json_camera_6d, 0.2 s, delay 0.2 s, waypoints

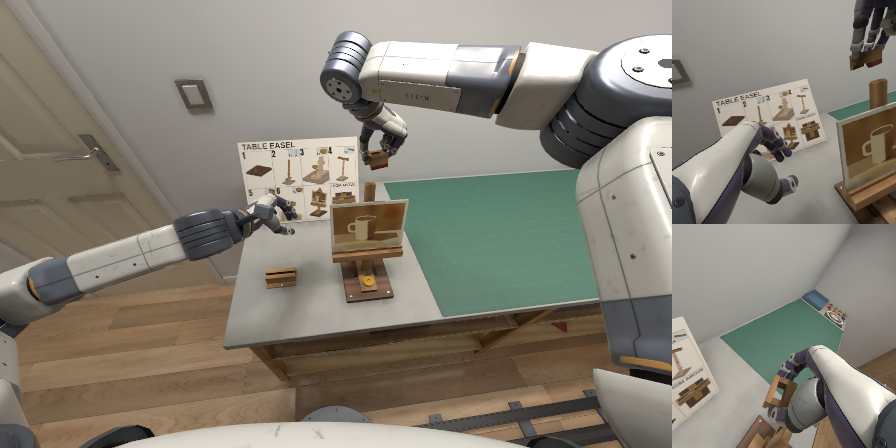R 99 -170 542, -6 56 83, 93 -28 25, 39, tips 15 18 124, 24 72 125, 6 72 125, -10 43 56, -22 42 51. L -115 -2 562, 48 39 78, 8 87 -48, 27, tips 15 -26 124, 24 -68 125, 6 -68 125, -10 -40 67, -21 -39 60. Base. Camera 630, 0 -69 -72
{"right": {"position": [0.099, -0.170, 0.542], "rotation": [-0.368, -0.781, 0.504, 0.928, -0.276, 0.249], "gripper": 0.039, "thumb": [0.015, 0.018, 0.124], "index": [0.024, 0.072, 0.125], "middle": [0.006, 0.072, 0.125], "ring": [-0.010, 0.043, 0.056], "little": [-0.022, 0.042, 0.051]}, "left": {"position": [-0.115, -0.002, 0.562], "rotation": [0.874, -0.295, -0.386, 0.080, 0.871, -0.484], "gripper": 0.027, "thumb": [0.015, -0.026, 0.124], "index": [0.024, -0.068, 0.125], "middle": [0.006, -0.068, 0.125], "ring": [-0.010, -0.040, 0.067], "little": [-0.021, -0.039, 0.060]}, "base": [0.000, 0.000, 0.000]}

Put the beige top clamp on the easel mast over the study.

{"right": {"position": [0.083, -0.139, 0.508], "rotation": [-0.133, -0.802, 0.582, 0.991, -0.098, 0.092], "gripper": 0.024, "thumb": [0.016, 0.036, 0.121], "index": [0.023, 0.062, 0.123], "middle": [0.006, 0.063, 0.122], "ring": [-0.010, 0.043, 0.056], "little": [-0.021, 0.041, 0.052]}, "left": {"position": [-0.115, -0.002, 0.562], "rotation": [0.874, -0.295, -0.387, 0.080, 0.871, -0.484], "gripper": 0.028, "thumb": [0.015, -0.026, 0.124], "index": [0.023, -0.068, 0.125], "middle": [0.006, -0.068, 0.125], "ring": [-0.010, -0.040, 0.067], "little": [-0.021, -0.039, 0.060]}, "base": [0.000, 0.000, 0.000]}
